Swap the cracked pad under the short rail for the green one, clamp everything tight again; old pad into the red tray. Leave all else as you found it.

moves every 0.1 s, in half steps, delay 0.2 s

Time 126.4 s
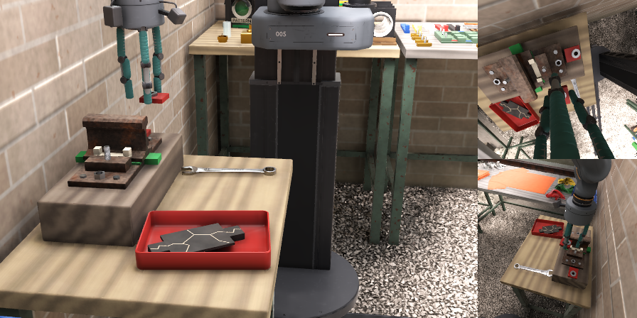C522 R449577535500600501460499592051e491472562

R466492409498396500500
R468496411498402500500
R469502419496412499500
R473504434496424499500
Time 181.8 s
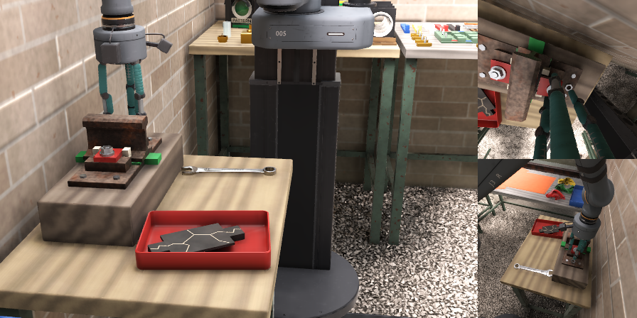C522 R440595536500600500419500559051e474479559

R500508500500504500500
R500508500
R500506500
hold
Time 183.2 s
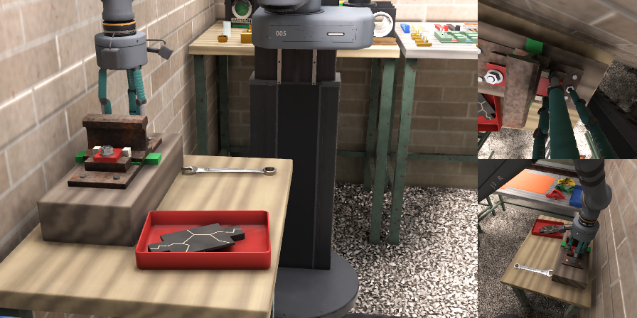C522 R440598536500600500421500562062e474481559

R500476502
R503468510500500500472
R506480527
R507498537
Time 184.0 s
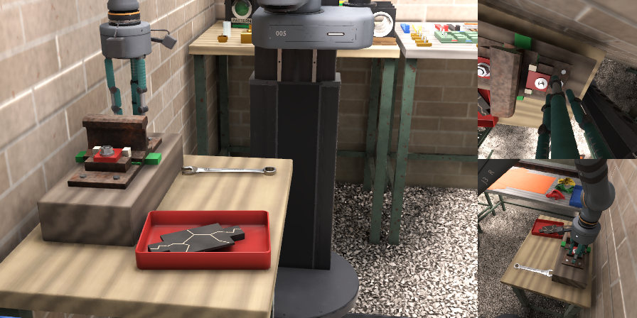C522 R442595544500600499421500562033e475476564

hold
hold
hold
hold
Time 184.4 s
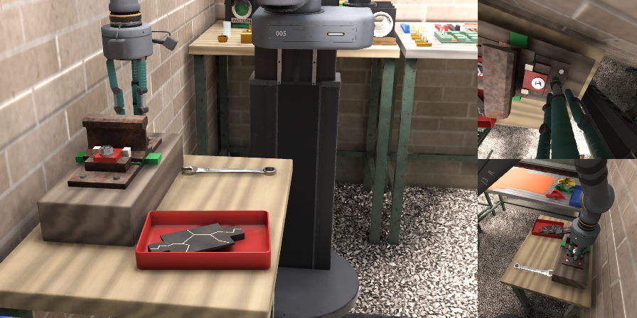C522 R442595545500600500421500562033e475476564

hold
R498514500500510500500
R498528502500518500500
R500530502500514500500
R500522500500508500500
R500518500
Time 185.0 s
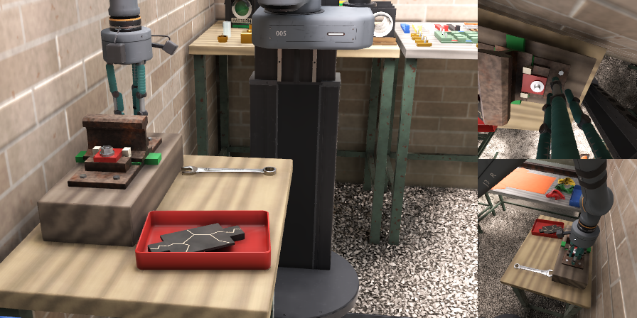C522 R441598545500600500426500567033e474478563

R500516500
R500510500
hold
hold
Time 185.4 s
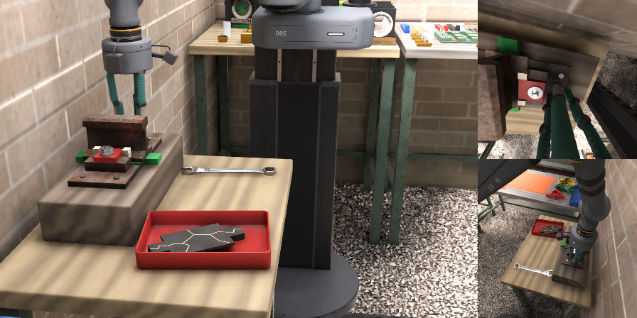C522 R441602545500600500428500569034e472481562

R500500500500500500478
hold
hold
hold
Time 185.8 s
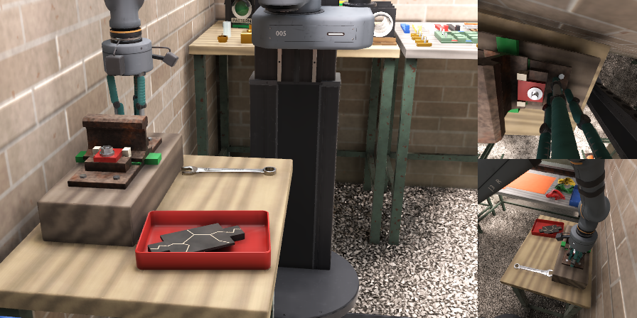C522 R441603545500600500428500569026e472482562

hold
hold
R500500500500500500493
R500500500500500500504
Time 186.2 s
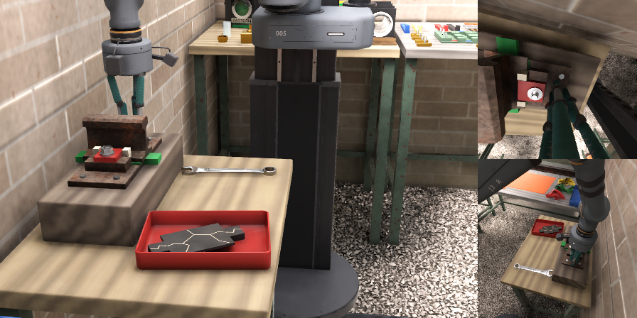C522 R441603545500600500428500569018e472482562

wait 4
R500488500500496500500
R500478500500490500500
R500476500500474500500
R500480500500458500500
R500478500500442498500
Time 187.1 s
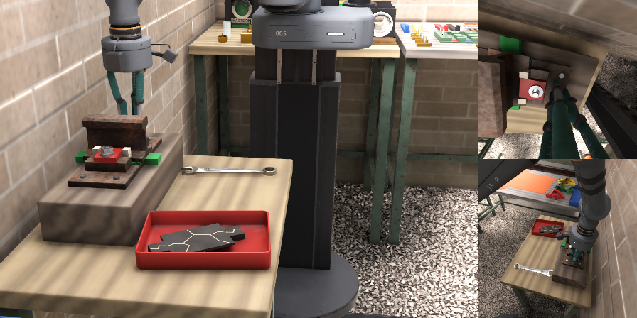C522 R441600545500600500426500567018e473480563

R500474498500428498500
R499474494500414500500
R498476488500404500500
R497480479500398498500
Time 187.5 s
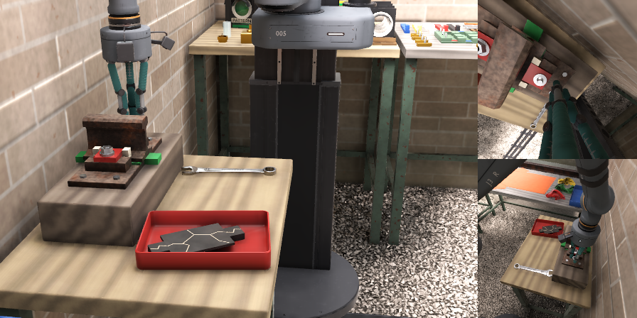C522 R441595544500600500402500522018e474475564

R494486473500400498500
R494492471500406500500
R494494469498414500500
R498496473498426500500
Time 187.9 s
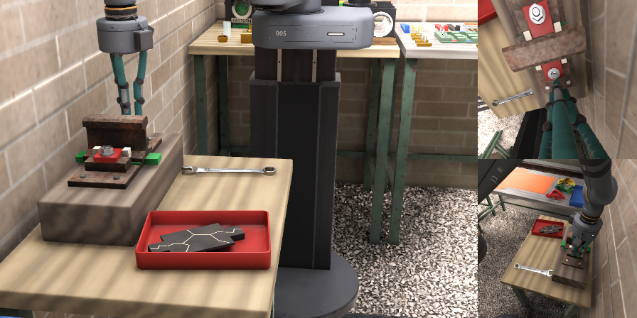C522 R441591541500600500410500457018e473474563

R495498479498442500500
R496500485500460500500
R499504490500474500500
hold
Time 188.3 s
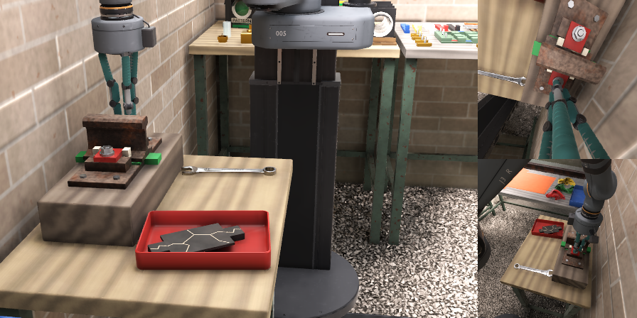C522 R440590535500600500447500415018e472475561

R500502500498496500500
hold
hold
hold
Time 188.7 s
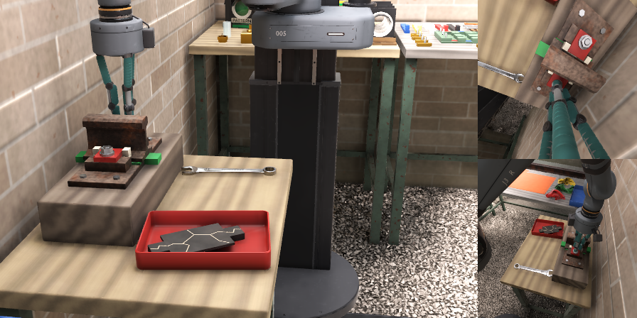C522 R440590533500600500458500409018e472475561

hold
hold
R500504500502500500500
R500508498
R502510498
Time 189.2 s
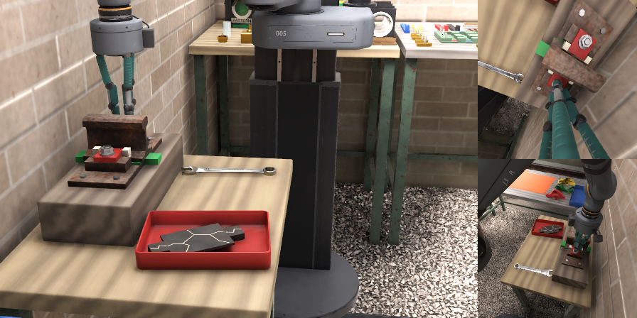C522 R440591534500600500458500409018e472476561

R500508500
R500506500
R500506500
R500506500
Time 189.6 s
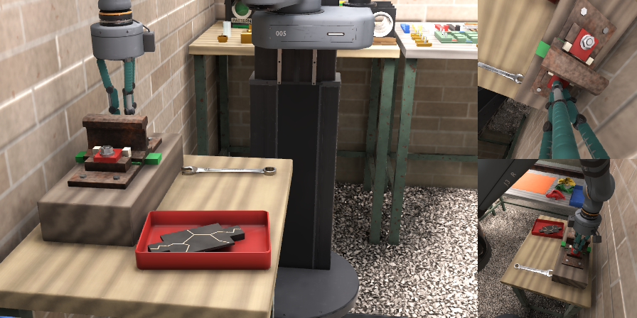C522 R440593533500600500458500409018e471476560

R500504500500508500500
R500504500502546500500
R500504500502588502500
R500504500500606502500
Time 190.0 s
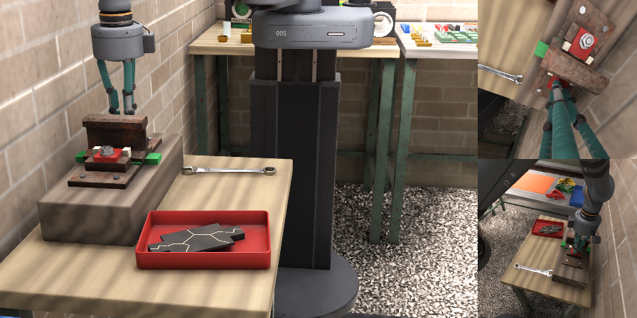C522 R440593533500600500451500413018e471477560

R500504500500612502500
R500504500500612500500
R500504500500610500500
R500504500500612502500
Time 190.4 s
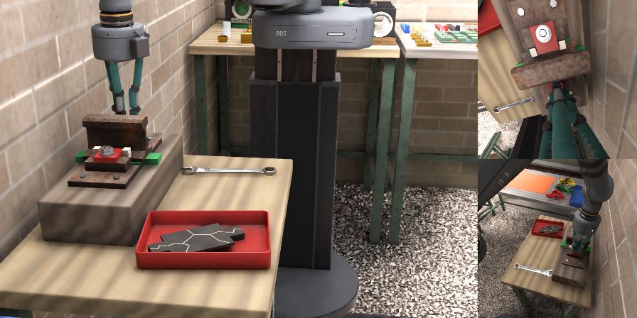C522 R440593533500600501404500473018e473478559

R500504500500612502500
R500504500500610500500
R500504500500612500500
R500504500500612502500
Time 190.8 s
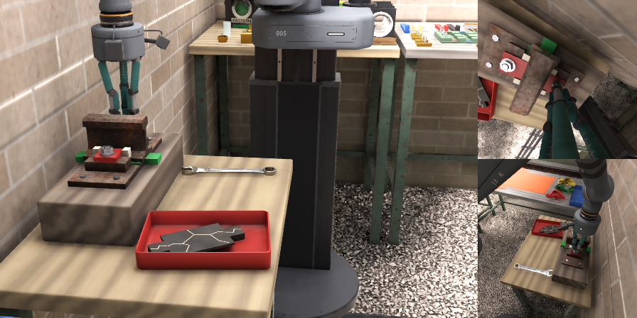C522 R440593533500600501416499554018e475479558

R500504500500612502500
R500504500500612502500e514514498
R500504500500610502500
R500504500502614502500
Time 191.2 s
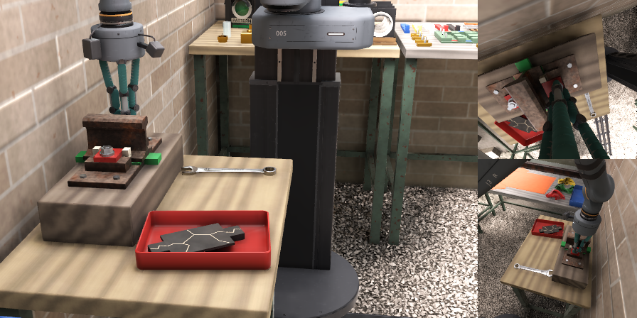C522 R440593533500600500494500600018e477481558

R500504500502612500500
R500504500500612500500
R500504500500612502500
R500504500500612502500
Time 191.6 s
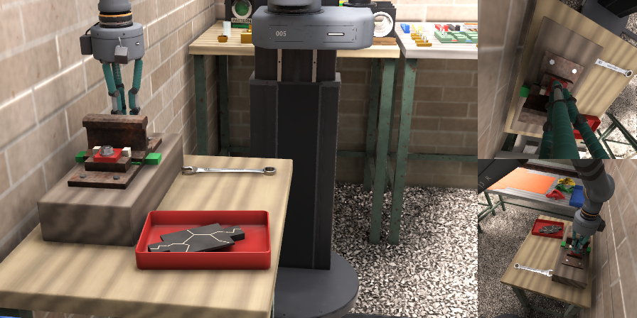C522 R440593533500600501562499578018e478483558

R500504500502612502500
R500504500502612502500
R500504500500612502500
R500504500500612502500
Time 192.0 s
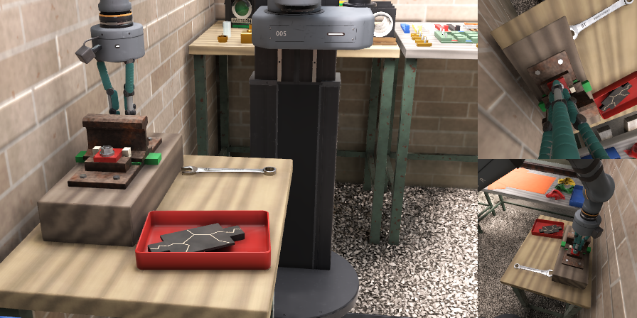C522 R440593533500600501600500495018e481485558

R500504500500606500500
R500504500500566500500
hold
hold
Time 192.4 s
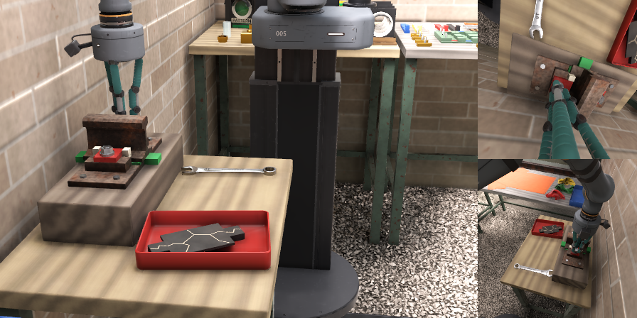C522 R440593533500600500574500432017e482486558

hold
R500500500
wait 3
R500502500500452500511
R500502500500404498500
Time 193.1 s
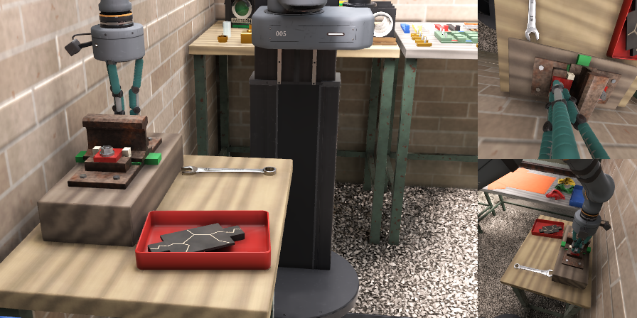C522 R440593533500600500573500431018e482486558

R500502500500388498500
R500500500500384500500
R500500500500384500500
R500500500500386498500
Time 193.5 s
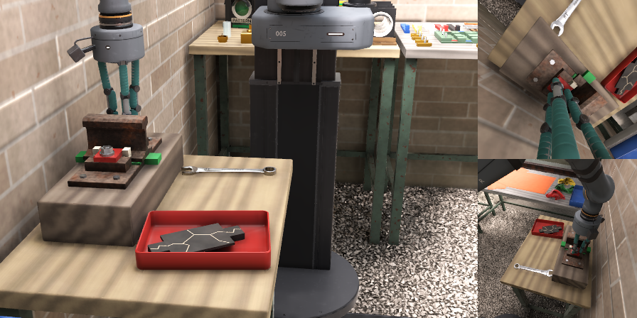C522 R440594533500600501600500492029e480485558

R500500500500386498500
R498500500498386498500
R500498500498384498500
R500500500500384498500
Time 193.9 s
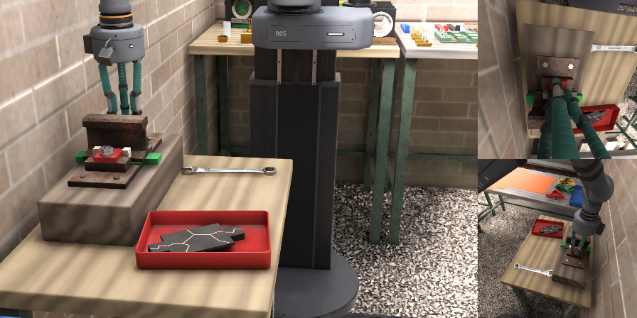C522 R440594533500600501570500571029e479483557

R500500500500384498500
R500500500500388498500
R500500500498386498500
R500500500498384498500
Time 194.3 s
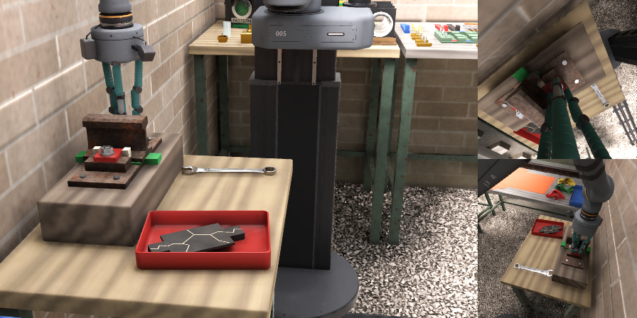C522 R440593533500600501480499598029e477481558

R500500500500386498500
R500500500500386500500
R500500500500386498500
R500498500500386498500
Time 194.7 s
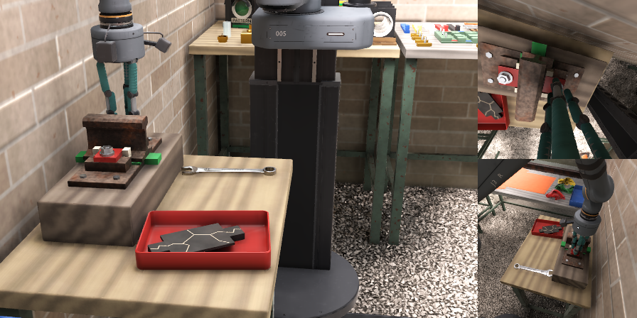C522 R440594533500600501417499556029e475480558

R500500500500384498500
R500500500500386498500
R500500500500386498500
R500500500498384498500
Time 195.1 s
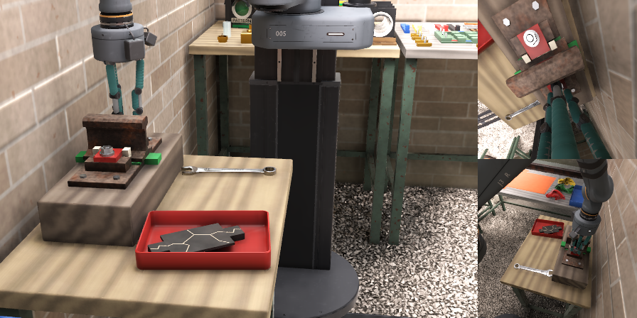C522 R440593533500600501404500473029e473478558

R500500500498384498500
R500500502500394498482
R500500500500434500500
R500500500500476500500
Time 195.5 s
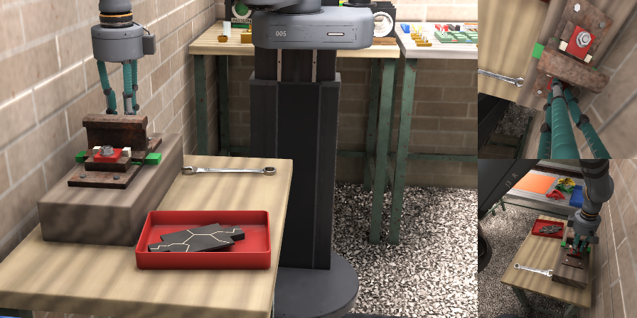C522 R440593533500600501466500406028e470477560

hold
hold
hold
R500500500500508500492
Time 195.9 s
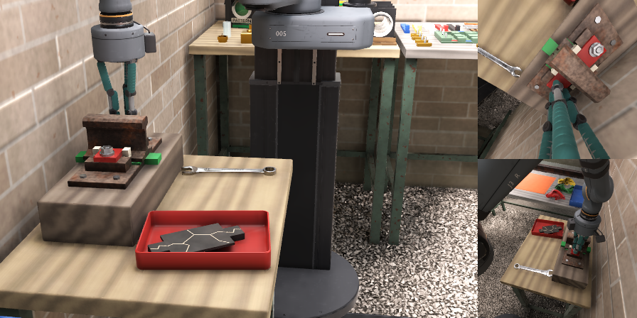C522 R440593533500600501477500403018e470477560

R500500500500546500500
R500500500500588500500
R500500500500608500500
R500500500500610502500
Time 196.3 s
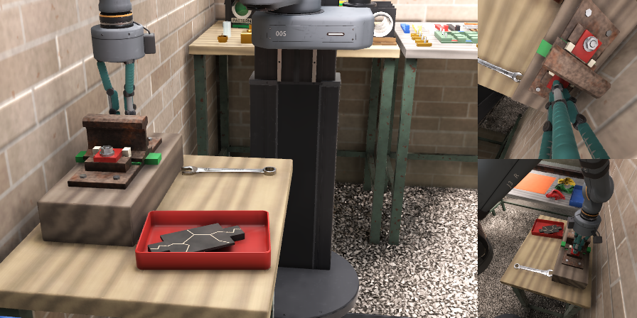C522 R440593533500600500445500416017e471477560

R500500500500610502500
R500500500500608502500e515508494
R500500500500610500500
R500500500502612502500
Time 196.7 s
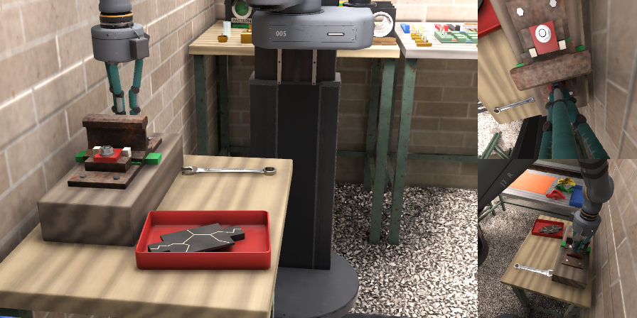C522 R440593533500600500403500474017e472478559

R500500500502610502500
R500500500500610502500
R500500500500612502500
R500500500500610502500
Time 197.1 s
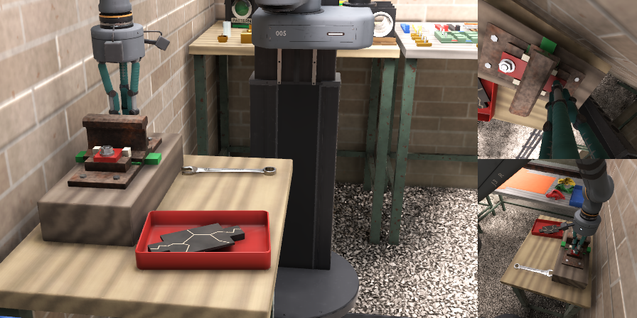C522 R440594533500600501422499563017e475480558

R500500500500608502500
R500500500500610502500
R500500500500612502500
R500500500500610502500
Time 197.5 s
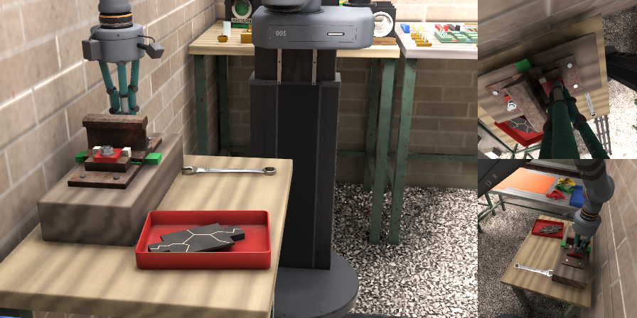C522 R440594533500600501485499599017e476481558

R500500500502610502500
R500500500502610502500
R500500500500610502500
R500500500500610502500
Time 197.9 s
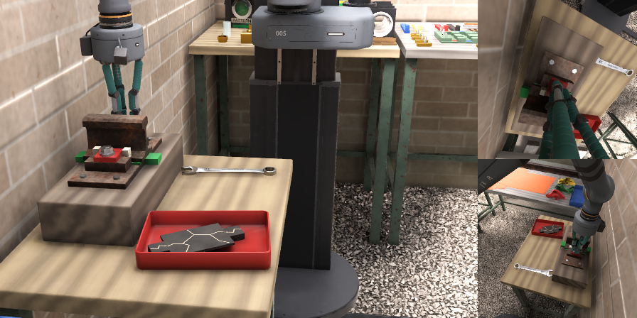C522 R440594533500600501564499577017e478482558

R500500500502610502500
R500500500502608502500
R500500500500608502500
R500500500500610502500
